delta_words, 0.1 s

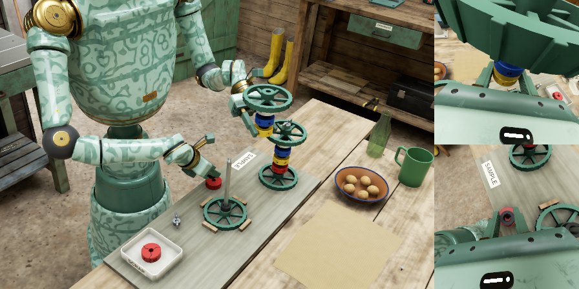R 27 860 1038, 54 72 45, 64 1 -77, 29. L 159 656 976, 40 38 -84, -90 1 -43, 51. Base. Camera 939, 3 59 81, 100 -5 0

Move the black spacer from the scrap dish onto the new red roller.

R right 2 down 1 away 4 tipaway 0 close 10 L left 1 up 2 tipaway 0 close 10 B500500500
